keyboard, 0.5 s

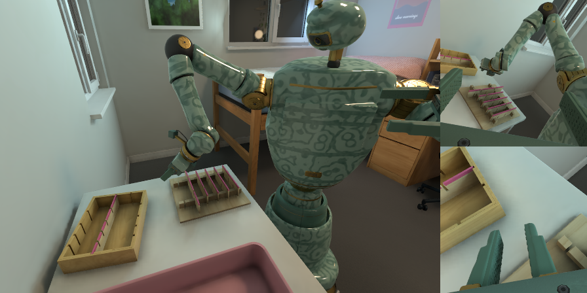R -197 407 615, -69 71 12, 16 0 99, 26. L 328 111 387, -89 7 44, 41 -28 87, 110. Base. Camera 520, -1 44 90, 100 1 0

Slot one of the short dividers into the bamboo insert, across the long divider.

R> d53 r6 w39 e31
